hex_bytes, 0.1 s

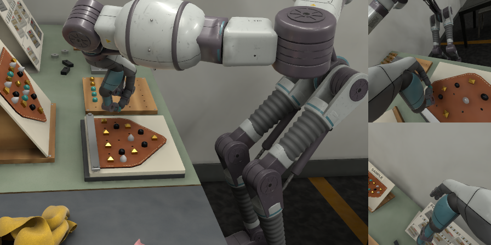R -387 157 1515, 0 100 0, -91 0 -41, 119, tips 21 -14 152, 30 130 154, 6 130 155. L -122 519 1171, -3 100 -4, -40 -5 -92, 0, tips 24 -43 133, 27 -70 136, 8 -55 80. Camera 1357, 3 42 91, 100 -8 0

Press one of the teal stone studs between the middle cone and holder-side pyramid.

8018008008008008000008008008008008008008008008008B0878820800800800FEE800800800800800800800800800
